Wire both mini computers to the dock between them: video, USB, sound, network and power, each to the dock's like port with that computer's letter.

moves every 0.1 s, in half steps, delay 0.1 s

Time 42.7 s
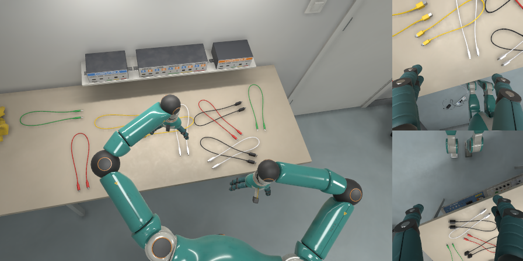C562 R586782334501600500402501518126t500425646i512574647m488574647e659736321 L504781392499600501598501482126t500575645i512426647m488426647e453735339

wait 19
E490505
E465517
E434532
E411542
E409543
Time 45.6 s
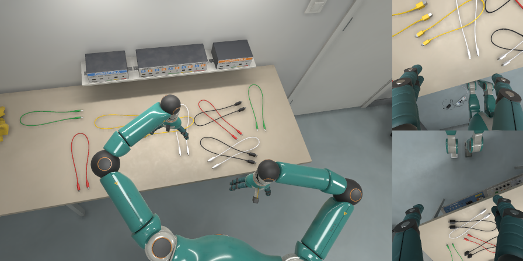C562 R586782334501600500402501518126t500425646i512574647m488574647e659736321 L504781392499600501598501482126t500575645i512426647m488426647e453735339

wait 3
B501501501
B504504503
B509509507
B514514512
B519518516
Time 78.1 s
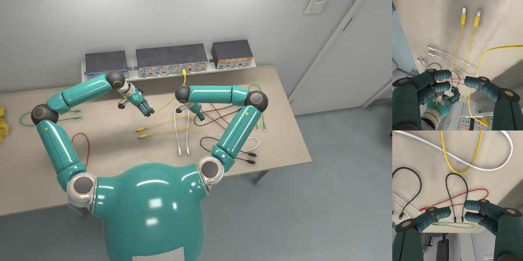C562 R540809437541589518460499592021t500480630i512518630m488519631e588739410 L481789425551586495461528588022t500520629i512481630m488481631e387755392

hold
R500500502500500500500
B500499500
B500497500
B500494500
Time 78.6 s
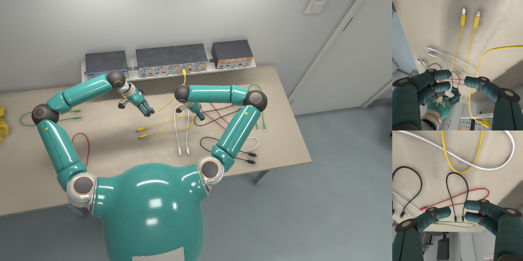C562 R540809437542589518460500592021t500480630i512518630m488519631e587739410 L481789425551586496461528588022t500520629i512481630m488481631e387755392

B500490500
B500488500
B499485500
B499483501
B500480501
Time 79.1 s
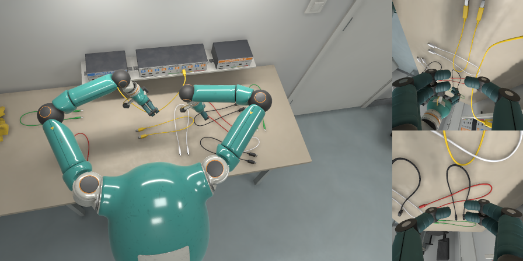C562 R545809438542589518460500592021t500480630i512518630m488519631e593739411 L486789426552586496461528588022t500520629i512481630m488481631e392755393

B500478500
R502502500 B499475500
B499473501
B499471501
B499469500
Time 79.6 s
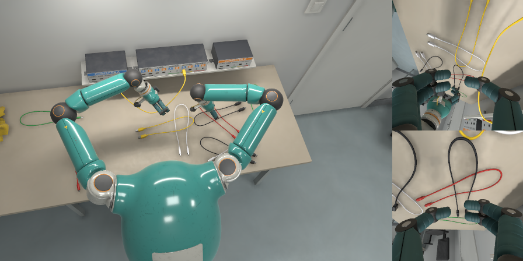C562 R559809440541589518460500592021t500480630i512518630m488519631e608739414 L500789428552586496461528588022t500520629i512481630m488481631e408755395

B500468500
R500500500 B500466501
B499465501
B499464501
B499463501
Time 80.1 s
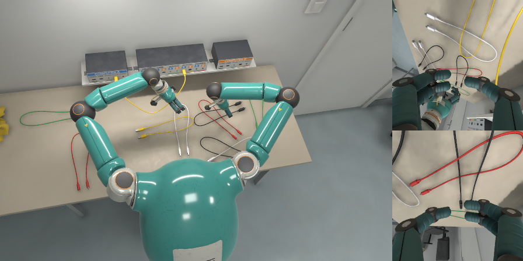C562 R575809443541589518460500591021t500480630i512518630m488519631e623739417 L516789431552586496460528588022t500520629i512481630m488481631e422755397

B499461501
B499461500
B499461500
B499461501
B499461501
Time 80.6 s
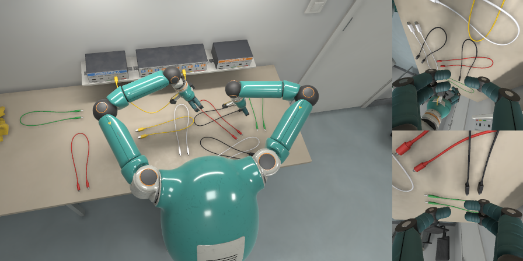C562 R598809447541589518459500591021t500480630i512518630m488519631e648739421 L539789435551586496460528587022t500520629i512481630m488481631e447755401

B499461501
B499461501
B499461501
B499462500
B499464500
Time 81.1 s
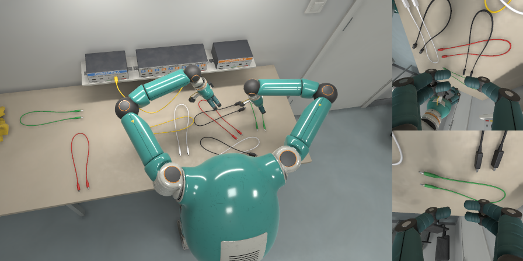C562 R616809451541589519459500591021t500480630i512518630m488519631e664739425 L558789438552586496460528587022t500520629i512481630m488481631e464755404

B499466501
B499467501
B500468500
B500470500
B499472501
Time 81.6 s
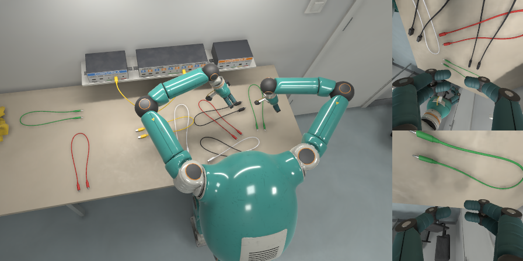C562 R636809454541589519459500591021t500480630i512518630m488519631e686739429 L578789442551586496460528587022t500520629i512481630m488481631e485755408

B499475501
B499477500
B500479500
B500481501
B500484501
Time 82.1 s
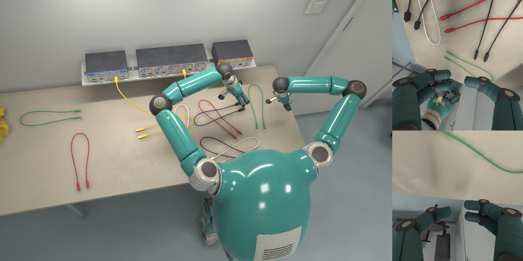C562 R648809456541589519459500591021t500480630i512518630m488519631e696739431 L589789444552586497460528587022t500520629i512481630m488481631e495755409

B499487500
B499489500
B500492500
B500495500
hold
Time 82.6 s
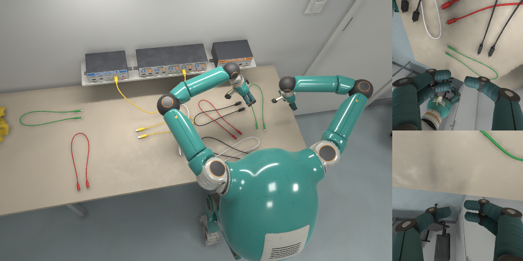C562 R655809458541589519459500591021t500480630i512518630m488519631e703739432 L597789445551586497460528587022t500520629i512481630m488481631e503755411

hold
R482502496t500501500m500499500 L496516509t500499500i500501500m500501500
R463504492t500502499i500499500 L495536523t500498499m500502499
R433508486t500500499i500500501m500499500 L491564541t500501500i500500501m500501500
R408510481t500501500m500499500 L489586555t500497498i500502499m500503499
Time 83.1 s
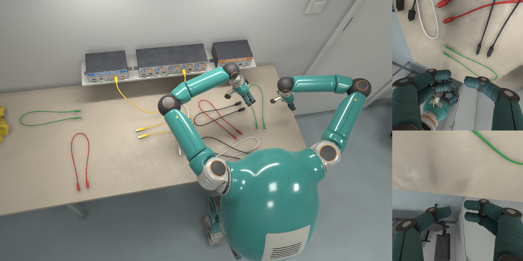C562 R649809457541589519459500591020t500481629i512518630m488519631e696740437 L596795449552586497460528587020t500519629i512482630m488482630e503760412

R398512479t500500501e398500540 L485596562t500500501i500501500m500500501e514548511
R400510479 L487592561e520542512
R424508484500502500500 L491570545t500501501
R453506488i500499499 L494546529
R479502494 L497520514
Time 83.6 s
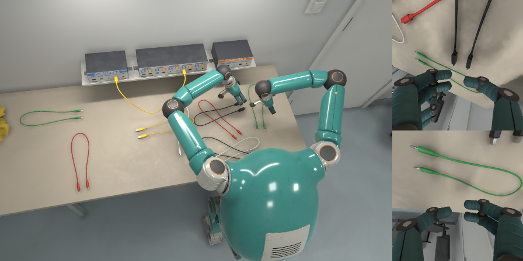C562 R626812452542589519459500591020t500481630i512519631m488518630e675740444 L593816463552586496460528587019t500519630i512483630m488482631e507770414

L499506504
hold
hold
hold
hold
L502510500
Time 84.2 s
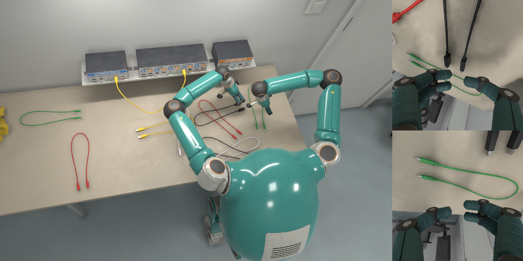C562 R624812451542589518459500591019t500481630i512518630m488518630e672741444 L592819465551586497460528587019t500519630i512483630m488482631e508771414

L504524501500502500500
L504538499500504500500
L504544501
L502540500
L500532500
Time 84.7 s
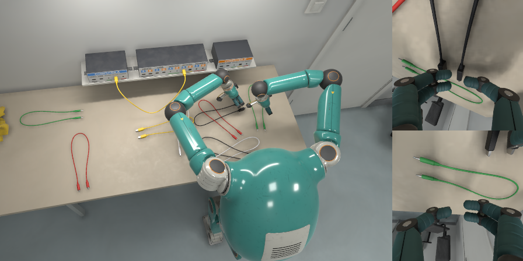C562 R624812451542589518459500591019t500481630i512518630m488518630e673741444 L593827465551586496461528588019t500519630i512483630m488482631e509776415

L500522500
L500512500
hold
hold
L500498500t500496500i500504500m500505499
Lt500495500
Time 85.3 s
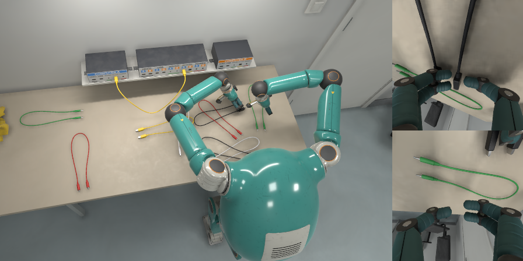C562 R624812451542589518459500591019t500481630i512518630m488518630e673741444 L593831465551586496461528588019t500519629i512483630m488482631e510778414

Lt500495500i500505500m500505500
L500498500t500496500i500505500m500505500
Lt500497500i500505500m500505500
Lt500502500i500505500m500499500
Li500505500
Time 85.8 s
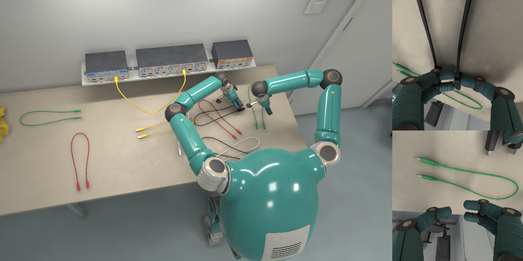C562 R624812451542589518459500591019t500481630i512518630m488518630e673741444 L593831465551586496461528588007t500513630i512489630m488488631e510778414

Lt500491494i500506496m500508495
Lt500481487i500511492m500516491
Lt500482488m500514492
Li500512492m500512494
Lt500482487i500514491m500513493
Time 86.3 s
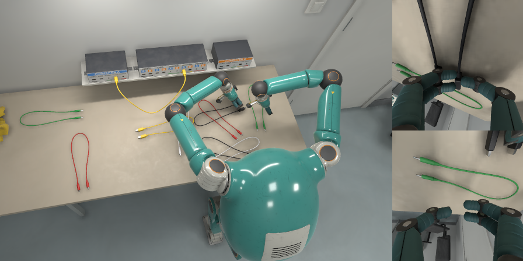C562 R624812451542589518459500591019t500481630i512518630m488518630e673741444 L593831465551586496461528588006t500513629i512491630m488490629e510778414

Li500514490
Lt500482486i500515490m500514493
L500500500t500481485i500515489m500515492
L500494500i500516489
L500484500t500480484i500516488e500484502
L498464500m500516491
R498502502 L490446498i500517488
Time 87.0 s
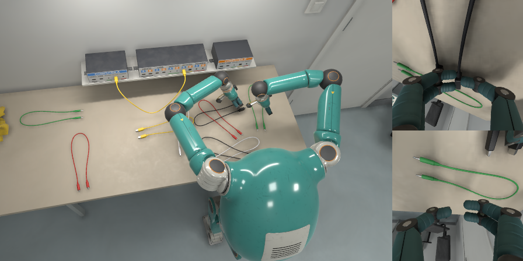C562 R624812451542589518459500591019t500481630i512518630m488518630e672740444 L593828465551586496461528588005t500513630i512491631m488490630e509775415

R485504503 L465444493500500498500t500479483i500517487
R468506506 L437448489498500498500t500479482i500518487m500517490
R443512511 L410458481t500478482i500518486e435476458
R421516516 L392468478e429478448
R412518518 L388474477e430482443
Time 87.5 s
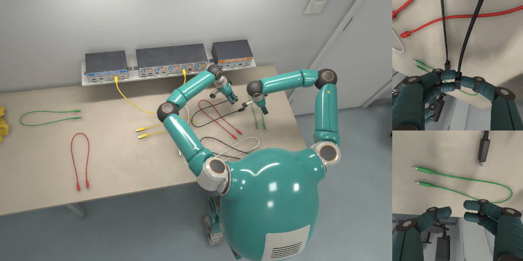C562 R614815453542589518459500591019t500481630i512518630m488518630e661743446 L577815462552585496461528588005t500513630i512491631m488490630e495769406

R417518517 L396478478500502500500e444484447
R438514514 L424484484502502502500
R459508510 L451488490
R481506504 L477498495
hold
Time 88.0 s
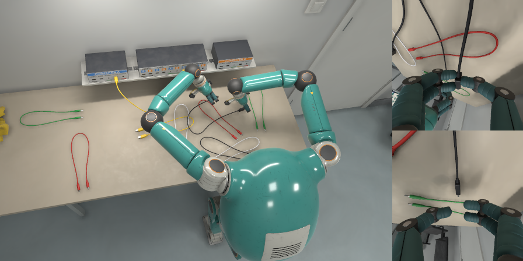C562 R597818456542589518460500591019t500481630i512518630m488518630e646747445 L556810457552586496461527588005t500512630i512491631m488490630e485766396

L500500500
hold
R500502500
R498512498
R496528497
